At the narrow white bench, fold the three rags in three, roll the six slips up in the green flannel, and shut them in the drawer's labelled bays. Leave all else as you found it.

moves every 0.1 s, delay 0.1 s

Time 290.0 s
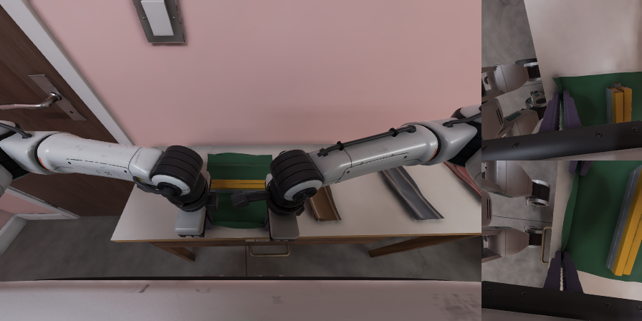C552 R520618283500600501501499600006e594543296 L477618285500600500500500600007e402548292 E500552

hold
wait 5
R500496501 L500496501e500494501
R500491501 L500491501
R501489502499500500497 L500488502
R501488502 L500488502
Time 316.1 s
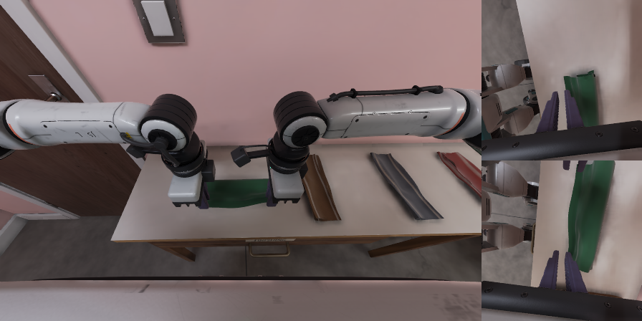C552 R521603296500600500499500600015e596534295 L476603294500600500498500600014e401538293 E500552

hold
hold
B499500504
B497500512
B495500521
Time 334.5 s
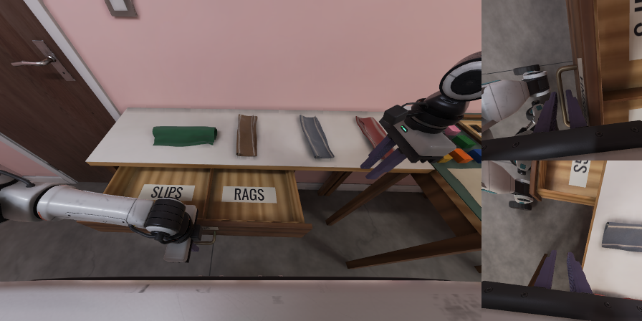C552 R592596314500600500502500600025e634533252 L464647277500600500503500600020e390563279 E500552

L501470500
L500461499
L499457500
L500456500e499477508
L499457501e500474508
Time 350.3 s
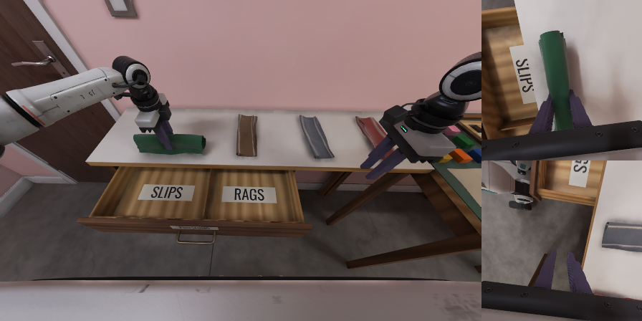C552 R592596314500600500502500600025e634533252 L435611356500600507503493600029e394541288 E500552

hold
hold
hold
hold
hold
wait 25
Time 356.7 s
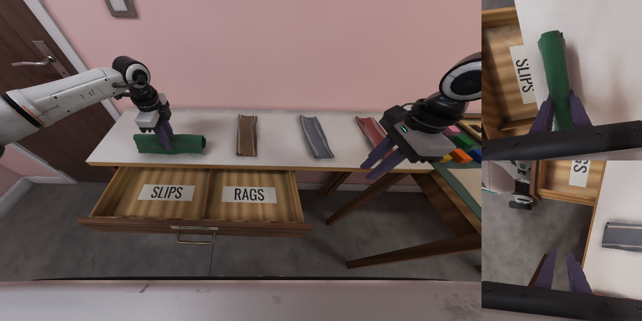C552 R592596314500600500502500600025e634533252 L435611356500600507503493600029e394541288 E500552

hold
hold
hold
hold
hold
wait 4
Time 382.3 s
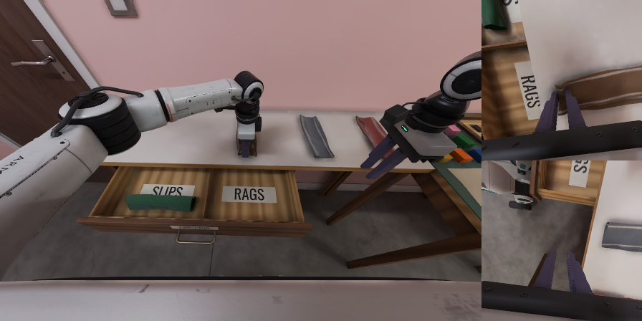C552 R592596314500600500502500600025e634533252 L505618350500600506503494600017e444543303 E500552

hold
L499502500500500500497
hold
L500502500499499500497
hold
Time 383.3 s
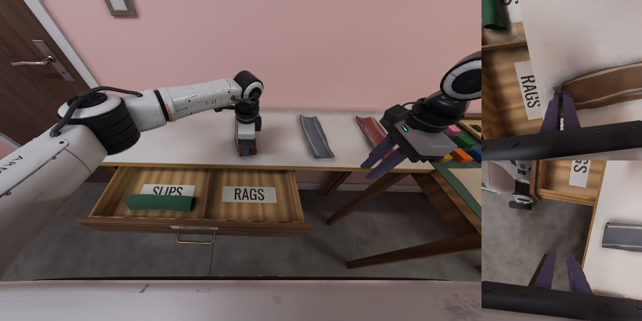C552 R592596314500600500502500600025e634533252 L505617351501600506503494600006e443543303 E500552

hold
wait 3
L500502499499500500506
hold
hold
hold
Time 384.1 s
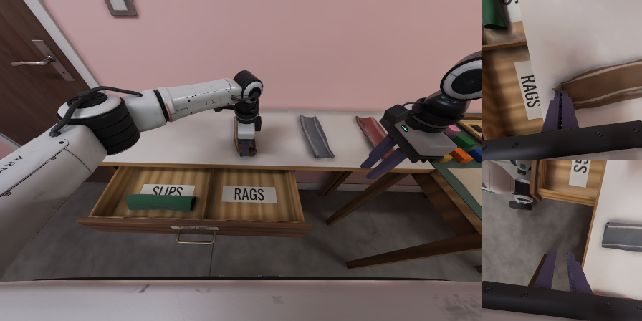C552 R592596314500600500502500600025e634533252 L505617350501600506502494600003e443543303 E500552

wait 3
R500500500500500500511 L500499498
R499500501 L500497495
R492500507 L499497487
R485500513 L499498480501500500500
R481501516 L499499478
R481501516 L500499477501500500500
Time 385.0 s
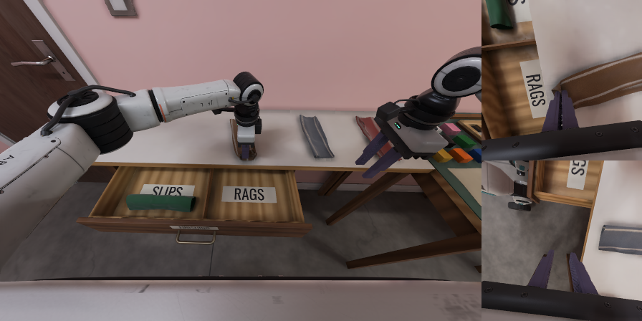C552 R587596318500600500502500600036e631533259 L505616344501600507503493600003e438543303 E500552

R482501515 L500499477
R482501515 L499500477501500500500
R483501515 L499500480
R484501515e488496518 L499500483501500500500
R485502514 L500500484
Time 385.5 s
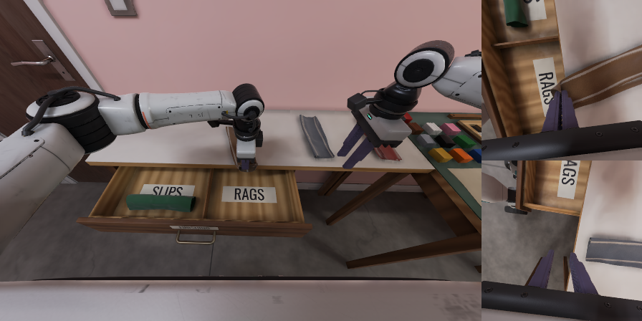C552 R578596325500600500502500600036e626533268 L504616333501600509503491600003e433543303 E500552

R485502514 L500500484501500501500
R485503514 L500500484
R485502514 L500500485501500500500
R485501514 L499500485
R485501514 L499500484501500500500
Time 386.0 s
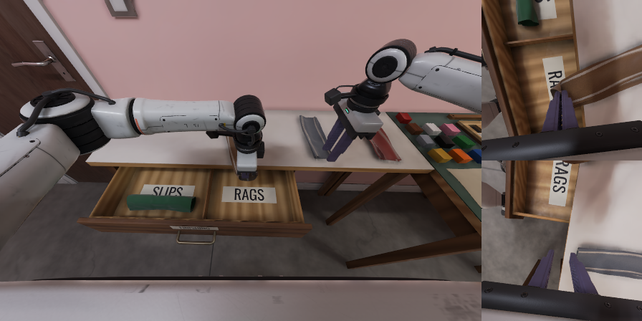C552 R569598334500600500502500600036e618533279 L504616323500599512503488599003e430543303 E500552

R485502514 L499500484501500500500
R485502514 L500500484501500500500
R484503514 L500500482
R485504515 L499500479
R486504515 L499500478
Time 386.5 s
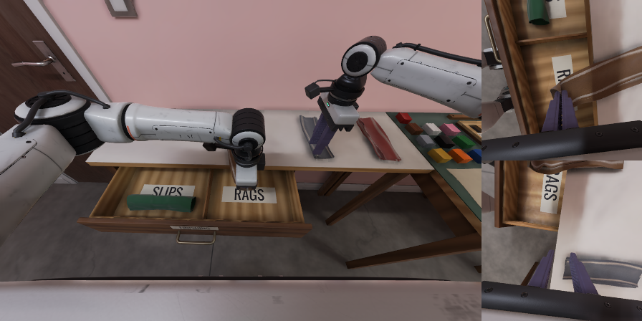C552 R560599342500600500502500600036e609534287 L504616314500599514503486599003e429543302 E500552

R485504515 L499501477
R485503515 L500501477
R487503514 L500500479
R492502509 L500500487
hold
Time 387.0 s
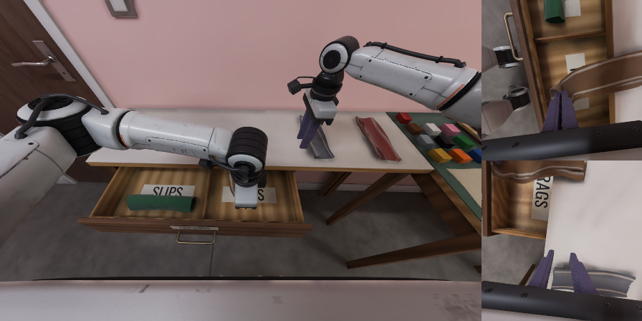C552 R553601349500600500502500600036e602535292 L504616303501599514503486599003e429544302 E500552

hold
hold
hold
hold
hold
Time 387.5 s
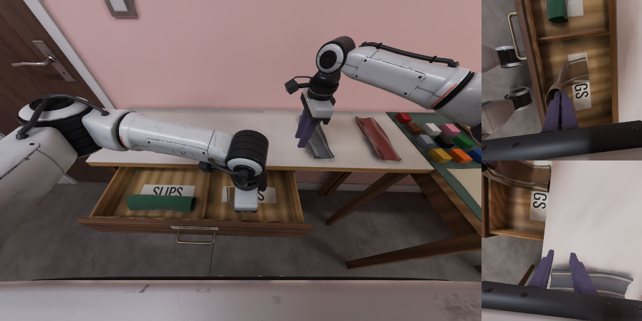C552 R553601350500600500502500600036e601535292 L504617302500599513503487599003e429544302 E500552

hold
hold
hold
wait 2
R500500495500507500497e503497499 L495500500500506500500
R500501491500513500500e506498496 L490500501500512499500
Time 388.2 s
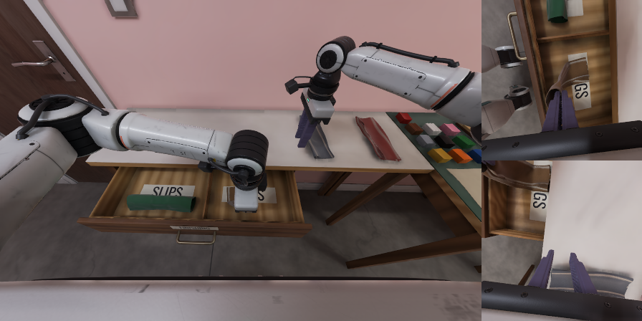C552 R553601349500600500507500600036e601534292 L503616302501599513506487599003e428544302 E500552

R499500489500514500500e507499496 L488500501500514498500
R499500488500514500500e506500497 L489500501499514499500
R500501489500514500497e507500496 L489500501499514500500
R500501489499514500500e506500496 L489500502500514499500
R499500488499514500497 L489500501500514499500
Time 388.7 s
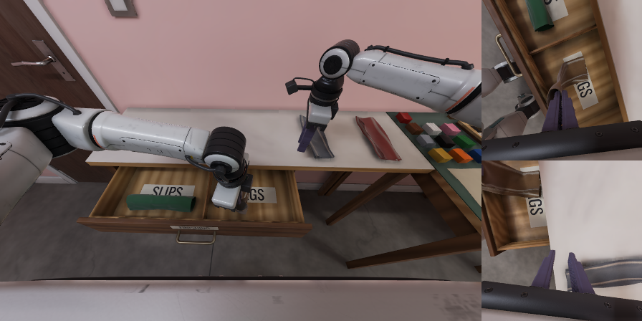C552 R552601343500600500533500594030e605534290 L497616302507599512532487594003e417543300 E500552

R499501488500514500500 L488500501499514499500
R499502488500514500497 L488500502500514498500
R498503487500513501500 L487500502501515497500
R497503487500513500497 L487500502501515497500
R497503487499513500500 L487500502501515497500
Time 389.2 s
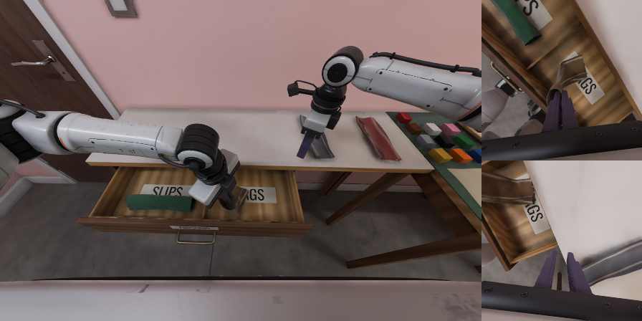C552 R551603336500600501557499582021e609535287 L490616303514599510556484581003e406542295 E500552

R498503486499513500497 L486501502501515497500
R498502486500514500500 L486501502501515497500
R497502487500514500497 L487501502501515497500
R497503487499513500500 L487501502501515497500
R497504486499513500500e504497497 L486500501501515497500
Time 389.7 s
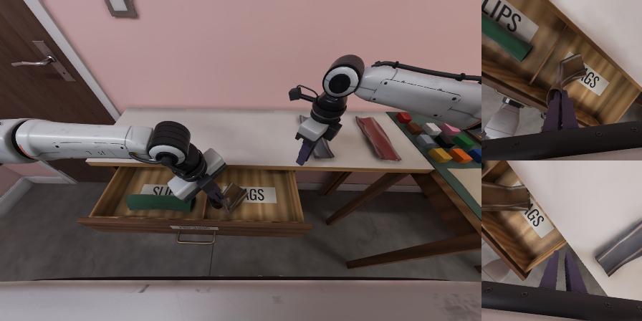C552 R550604330500600500574499567015e611536285 L483617304522597507574479564003e396542289 E500552

R497504486500513500500e505497496 L486500501501514497500
R495505487500511500500e502502498 L487501502502512496500
R492507488500508500500 L487501503502510495500
R490508488500506500497 L486501503502509495500
R490509488500506500500 L486501503502509494500
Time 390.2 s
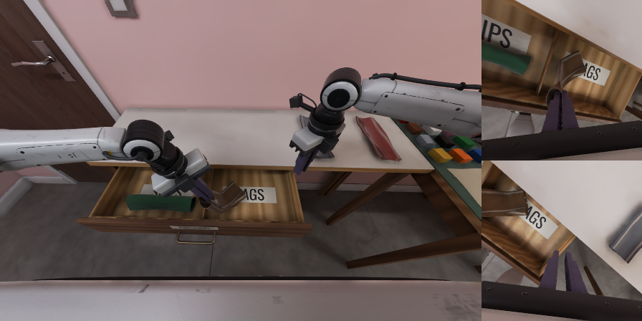C552 R547607322500600500587499549015e612537285 L475617306532595504585470543003e383542278 E500552

R491509488500507500500 L487501502502509494500
R491509487499507500500 L487502502502509495500
R491508488499507501500 L486502503502509495500
R491508488500507501500 L486501503502509494500
R491509488500506500500 L487501502502509494500
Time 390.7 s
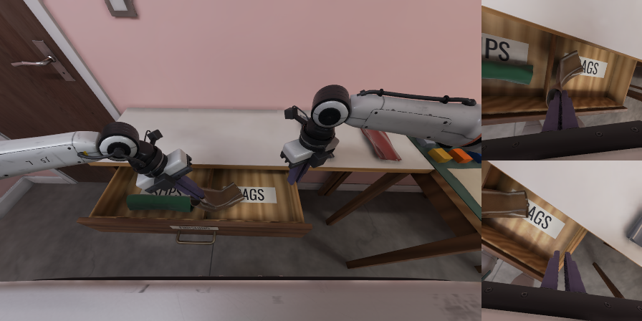C552 R542612315500600500593500537012e611539285 L467618307543590501587459526003e375543268 E500552

R491508488500506500500 L488501502502508495500
R495505493500504500500 L492501501501505497500
hold
R500500500
hold
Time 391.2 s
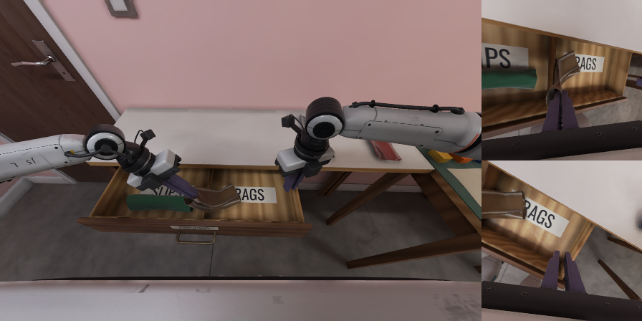C552 R539614312500600500595500532012e610541286 L464618307547588499587454519003e373543264 E500552

hold
hold
R490505502502499502497
R481511504503498504500
R477513504504497504500
R477512504504497504500
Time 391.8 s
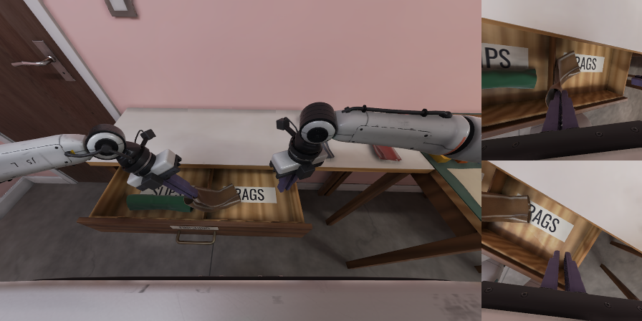C552 R534617313497600503594502534012e608542287 L464618307547588499587454519003e373543264 E500552

R478512504504498504500
R478513504504498505497e491506505
R477513504505498505500
R478512504505498505500
R478512503504497504500
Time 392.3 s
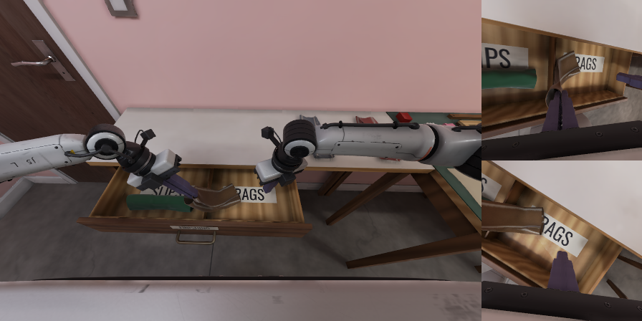C552 R520625315487599511592508539000e601548291 L464618307547588499587454519003e373543264 E500552

R478512504504497504500
R478513505
R480513506502499502500
R481513506
R481513506501500501500
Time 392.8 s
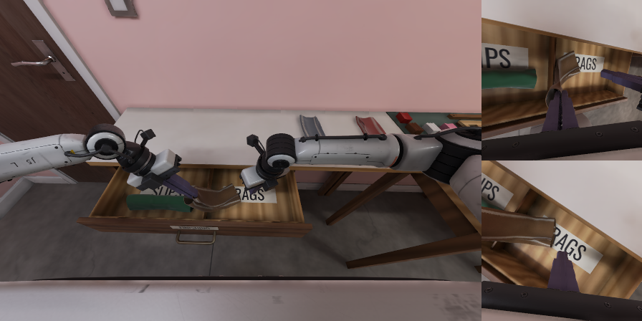C552 R509631317483597515590510542000e595553293 L464618307547588499587454519003e373543264 E500552

R480514505501499501500
R480514505502499501500
R481513506
R481513506501500501500e481506504
R480513506501499501500
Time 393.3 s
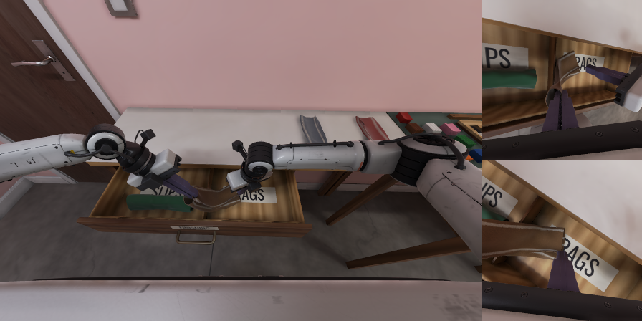C552 R499639321481597517590510543000e585558296 L464618307547588499587454519003e373543264 E500552

R482514505502499501500 L500500500
R488514503
R495514501
R497515501
R498514501
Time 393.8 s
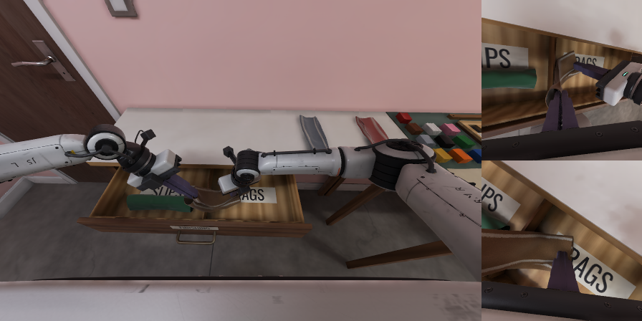C552 R491648322480596518589510544000e576564296 L464618307547588499587454519003e373543264 E500552

R500508500
R500503500
hold
hold
R507502497499502500500 L502501500500501500500
R514502495498505501500 L503502501
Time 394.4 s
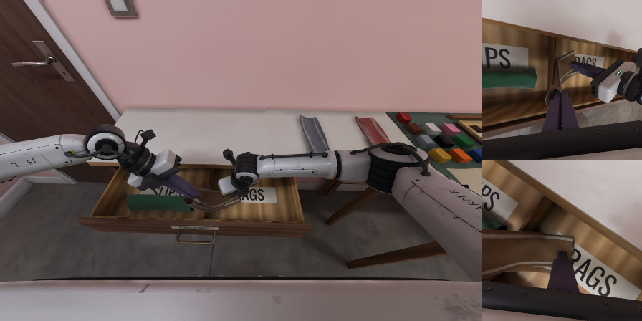C552 R491649323480596518589510544000e577565296 L464618307547588499587454519003e373543265 E500552

R517502495498506501500 L504503501
R518502494499506501500 L504503501501501500500
R518502494499506501500e517498496 L503503501
R518502494498506501500 L504503501
R517502494498506500500 L505505500500501500500e504500506
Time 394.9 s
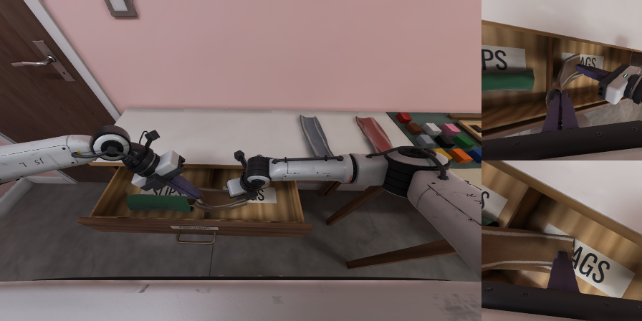C552 R499649320480596518593513535000e584564294 L466619308547588499587454517003e374544266 E500552

R517502493498506500500 L505508500501502501500e505501507
R517502493498505501500 L505510500502502501500e506503507
R518502493499505501500 L506510500501502501500
R518502493499505500500 L506510500501502501500
R517502493498505500500 L505510500501502501500
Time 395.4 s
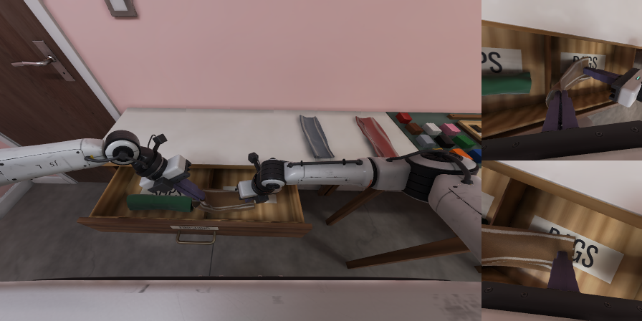C552 R508649317479596518596516525000e593564290 L469624308546589499588455514003e377545270 E500552

R517502493498505501500 L505510500501502501500
R517502493498505501500 L506510501501502502500
R517502493499505500500 L507511501502502502500
R516502493499505500500 L507512500502502503500
R516502494499504500500 L507513500501502503500
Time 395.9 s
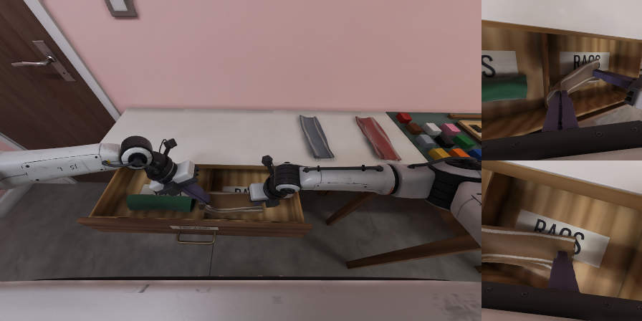C552 R517649313480596518597518515000e602564285 L472630308543590499590458509003e381548274 E500552

R516502494499504500500 L507513500501502504500
R516502493498504500500 L507513501501502504500
R516502493498504501500 L507512501501502503500
R516502494499504501500 L507513500501502503500
R515502494499504500500 L507513501501502504500
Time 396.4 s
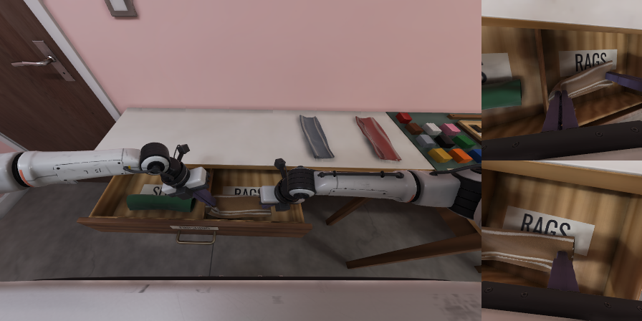C552 R524649311479596518598519508000e608563281 L476637308537593499593463505003e386551279 E500552

R514502495499504500500 L506513501501502505500
R513502495499503500500 L505513500501502506500
R513502495499503500500e508494495 L505513501501502506500
R512502496499503500500e507495495 L505513501501502506500
R512502496499503500500 L505513501501502506500
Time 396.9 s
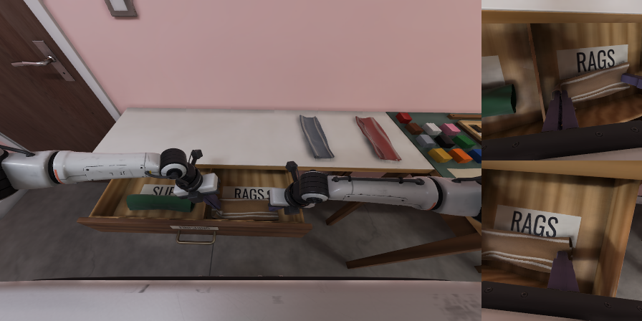C552 R530649308479596518598521502000e613562276 L480644308528596499596472500003e394554285 E500552

R512502496499503500500 L504512501501502506500
R509502497499502499500 L502507501
hold
L499501500
hold
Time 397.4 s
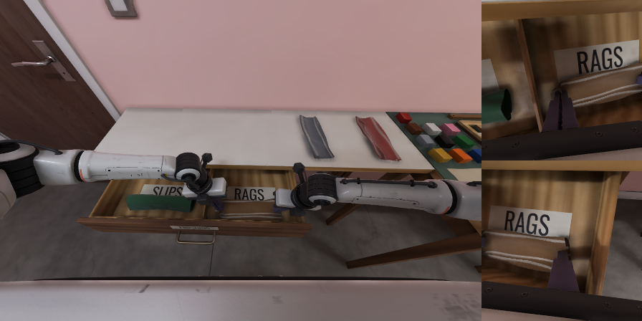C552 R534649307480596518598521498000e616561274 L482649309521598500598479497003e400556289 E500552

L500500500500500501510
L500500500500500501508
hold
hold
L500500500
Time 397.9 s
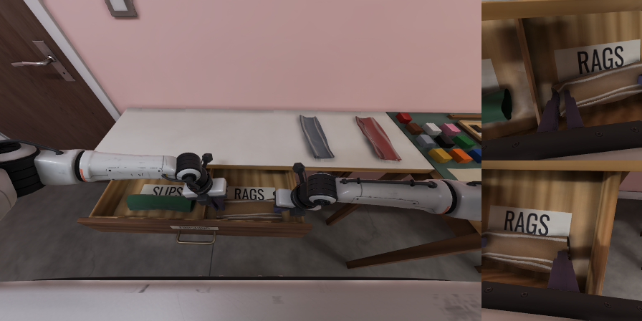C552 R534649307480596518598521498000e616561274 L481649309521598500598479497013e400556289 E500552

hold
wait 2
L498501500500500506500e509494508
L494502500500500511500
L492501501500500510500
L489501501500500508500
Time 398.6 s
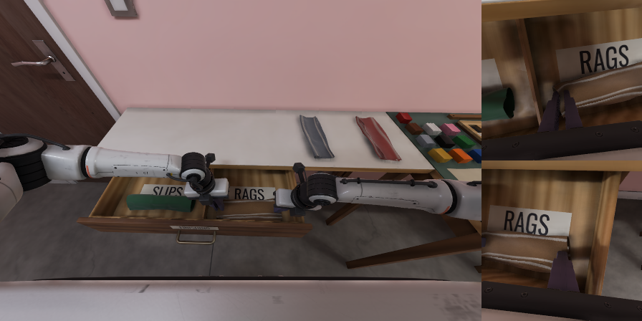C552 R534649307480596518598521498000e616561274 L480649309511599500599489497011e405554292 E500552

L489501500500500507500
L490501500500500507500
L493500501
hold
hold
